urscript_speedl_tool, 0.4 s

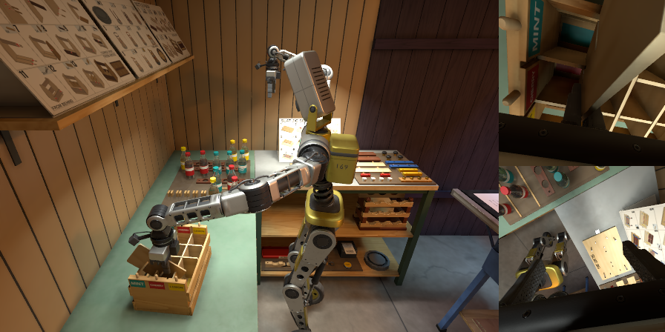R 120 318 1505, -1 100 0, 23 0 97, 110. L -270 706 650, -2 100 0, 10 0 100, 4. Base. Camera 826, 0 45 89, 100 0 0

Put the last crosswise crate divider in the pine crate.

speedl(in_tool([0.000, 0.000, 0.000, 0.00, 0.00, 0.00]), a=5) # right
rq_move(0) # right
speedl(in_tool([-0.005, 0.002, -0.041, 0.00, 0.03, -0.01]), a=5) # left
rq_move(255) # left
set_base([0.000, 0.000, -0.002])
